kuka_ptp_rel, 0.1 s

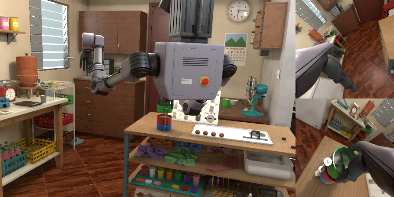R joints 35 -10 90 14 -96 -33, 607 -130 963, -2 1 -100, 74 67 -1, 90, tips 12 5 126, 25 94 126, 5 126 121, -11 40 66, -27 38 60. L joints 57 26 95 27 -115 3, 592 425 1214, 0 0 -100, -100 0 0, 96, tips 15 12 123, 26 -105 124, 5 -106 125, -16 -106 122, -40 -102 103. Torso joints 789. Base. Camera -1178 521 1357, 95 -27 -18, -26 -96 4

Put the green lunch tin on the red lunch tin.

R: PTP_REL {A1 -0.86, A2 0.10, A3 -0.68, A4 0.06, A5 1.42, A6 -0.51}
R: GRIP(75.2)
L: PTP_REL {A1 -0.05, A2 0.04, A3 0.07, A4 0.05, A5 -0.04, A6 0.03}
